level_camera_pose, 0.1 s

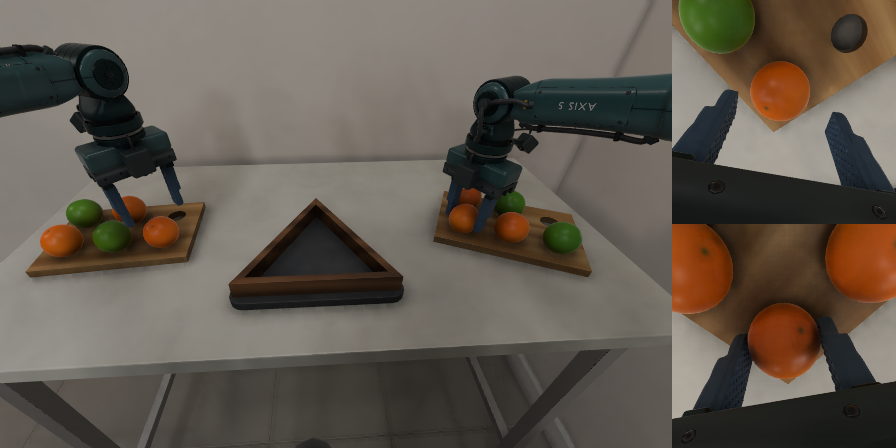R 241 345 470, -1 100 -1, 55 0 -83, 53. L -306 298 430, 1 100 1, 66 -1 75, 71. Base. Head -4 38. Camera 385, 0 61 79, 100 0 0
R560586367499600499555500417053 L424574357501600501566499575071 B500500500 E500500

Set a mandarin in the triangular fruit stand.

R559578367499600499555500417047 E501500
